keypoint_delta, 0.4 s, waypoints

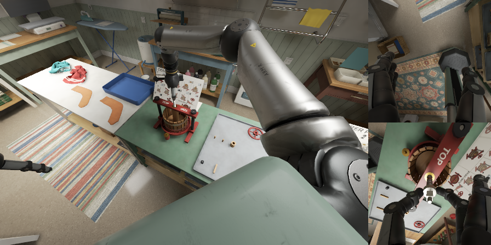R -63 483 565, 0 100 0, -13 0 99, 21, tips 0 -20 145, 23 87 141, 0 19 147, -23 87 141. L -495 380 71, -16 98 -13, 77 21 60, 126, tips 0 76 145, 23 -74 147, 0 -74 147, -23 -74 147. Base. Head -24 52. Camera 1597, 0 80 60, 100 0 0

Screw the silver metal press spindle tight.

R500500498514501500489501503t500498500i500500500m500501500r500500500 L500500500501500499501500499 B500500500
